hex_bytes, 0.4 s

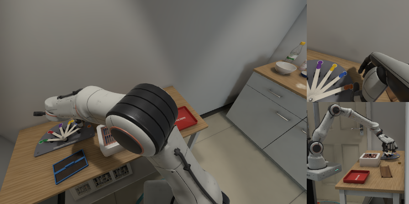R -394 605 462, -8 100 4, -5 -4 100, 21, tips 24 37 154, 24 96 156, 9 62 106, -14 57 94, -30 56 84. Base. Camera 671, 0 71 71, 100 0 0

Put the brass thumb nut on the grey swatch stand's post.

5C6B3C80878087CD71D80800800800800800800800800800800800800800800800800800800
